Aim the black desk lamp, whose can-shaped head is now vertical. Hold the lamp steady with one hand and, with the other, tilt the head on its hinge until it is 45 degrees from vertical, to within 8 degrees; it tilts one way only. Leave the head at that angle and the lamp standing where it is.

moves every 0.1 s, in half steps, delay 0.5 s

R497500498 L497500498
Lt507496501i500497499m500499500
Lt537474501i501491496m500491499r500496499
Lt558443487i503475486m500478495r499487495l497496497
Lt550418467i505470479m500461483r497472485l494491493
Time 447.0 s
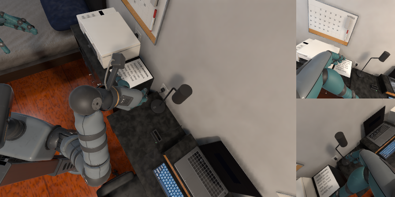C565 R502608309498564577590535473096t515488623i521606624m504606625r487607622l472604602e479621238 L402610347572558462452503413096t515512623i521394624m504394625r487393622l472396602e322642341

Lt509413453i504473478m500465479r496470480l490484486
Lt485440465i503484485r496479484l491484485
R498498496 Lt480469481m501491491r498490491l494489489
Lt487488493r499495495l497495494
Lt492495498l498497496
R497502498 L499502497i500499498l499497497
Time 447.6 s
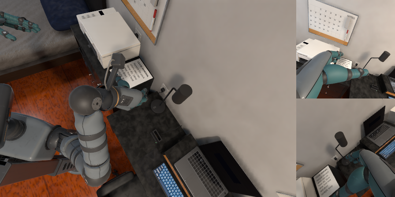C565 R502608309498564577590535472096t515488623i521606624m504606625r487607622l472604602e479621238 L402610347572558462451503413073t575459611i524373613m504369620r486378616l470393601e322642342

R498510499e501510503 L499510497t498499500e502510501
R498520499e499520502 L497520498t500500499e502522501
R497528498e499530502 L497528498i500500499l500501500e502532501
R497536498e500538500 L498538496i500500499l500501501e500538500
R498546496e503544499 L498546496e497546501
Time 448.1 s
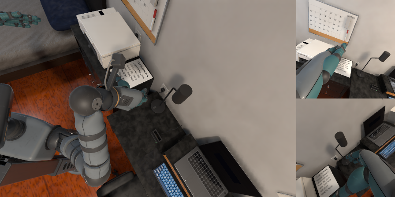C565 R502608309498564577590535473096t515488623i521606624m504606625r487607622l472604602e479622238 L401610347572558462452503413030t557397575i527357598m505346602r483355598l461379587e322643341

R498550496e505548499 L497550498i500499499e496548502
R498546499e504546500 L498548499i500496495e497548501
R498540499e500540500 L498542499e500542500
R497540498e500538500 L498538496e502540501
R498536496e499538502 L498536496i501497496e502538501
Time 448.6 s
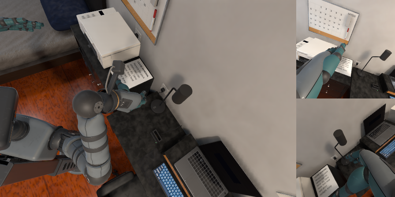C565 R502615309498564576590535473096t515488623i521606624m504606625r487607622l472604602e480628238 L402617347572558462452503413028t556396574i526360602m505346602r482355597l460377585e322649342

R498536496e499538502 L498538496e502540501
R497536498e499538502 L497538498e502538501
R497538498e502538501 L498538499e500540500
R497538498e502538501 L498538499i500497496e500538500
R498536499e499536502 L497536498e500538500
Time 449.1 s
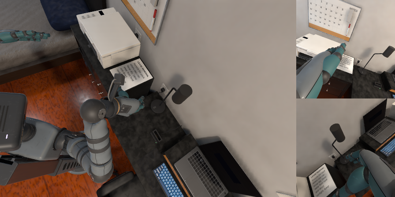C565 R502628309498564576590535472096t515488623i521606624m504606625r487607622l472604602e480641238 L402630347572558462452503413028t556396574i526360601m505346602r482355597l460377585e321662342

R499534497e498536503 L498534496e502538501
R498536496e499538502 L498536496e502538501
R497540498e500540500 L498540499e500540500
R497540498e499540502 L498540499e500540500
R498540499e501540503 L497540498e502542501
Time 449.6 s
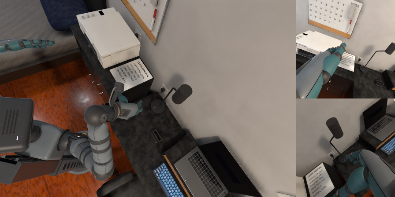C565 R502638309498564577590535473096t515488623i521606624m504606625r487607622l472604602e480652238 L402641347572558462452503413029t556396574i527360601m505346602r482355597l460377585e321673342

R498538499e501540503 L498540496e502542501
R497540498e499540502 L499540497e500540500
R498542496e500542500 L498542499e500542500
R499538497e499540502 L497538498e502542501
R498530499e495534504 L497532498e504536500
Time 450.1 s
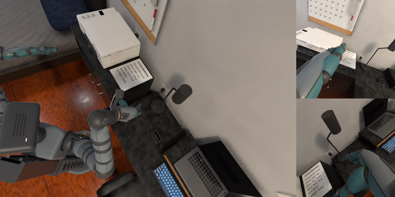C565 R502649309498564577590535473096t515488623i521606624m504606625r487607622l472604602e480663238 L402652347572558462452503413029t556396574i526359601m505346602r482355597l460377585e321684342

R497522498e494526506 L497522498e505526499
R497512498e497514505 L497512498e504514500
L499504497e502504501
hold
hold
